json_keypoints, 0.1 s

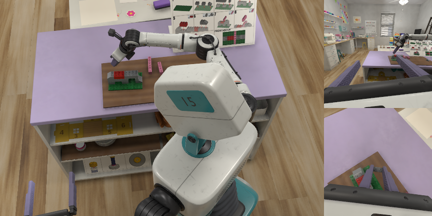R 698 -243 888, 47 3 -88, 6 -100 0, 31. L 395 355 1065, 74 -67 -9, -65 -74 16, 128. Base. Camera -165 439 2182, 35 -40 -85, -77 -64 -1
{"right": {"points": [640.9, -246.2, 993.9, 696.0, -217.7, 888.0, 699.3, -268.3, 888.3]}, "left": {"points": [306.6, 435.2, 1076.2, 346.8, 300.1, 1076.8, 443.3, 409.7, 1052.8]}, "base": [0.0, 0.0, 0.000]}

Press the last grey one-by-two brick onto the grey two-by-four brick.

{"right": {"points": [621.8, -254.0, 1014.6, 675.0, -231.8, 908.9, 679.4, -251.3, 908.9]}, "left": {"points": [306.6, 435.0, 1076.3, 346.9, 299.9, 1076.8, 443.3, 409.6, 1052.9]}}
